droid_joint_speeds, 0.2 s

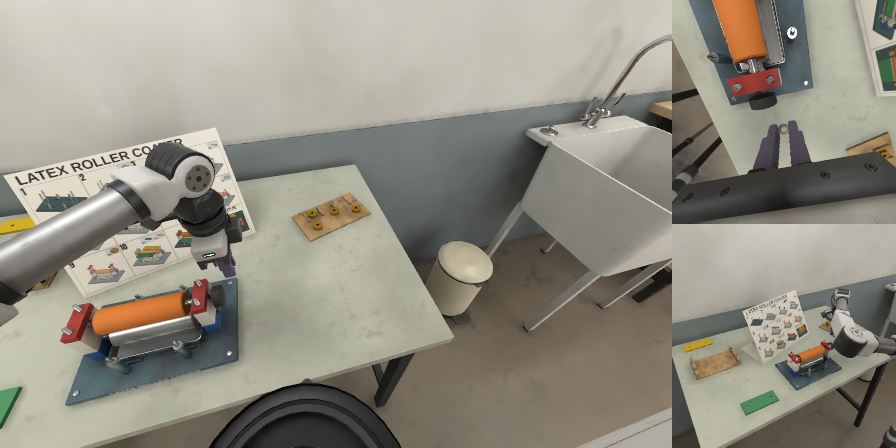R joints -81 104 79 126 73 90 43, 604 99 148, 1 -1 -100, 100 1 1, 14. Torso joints 606. Base. Head -15 45. Camera 248 -21 580, 68 -19 -71, -26 -96 0

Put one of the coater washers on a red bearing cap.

[-0.65, -0.06, -0.27, 0.14, -0.11, 0.17, 0.50, 0.92, 0.000, 0.000, 0.000, 0.00, 0.00, 0.00]
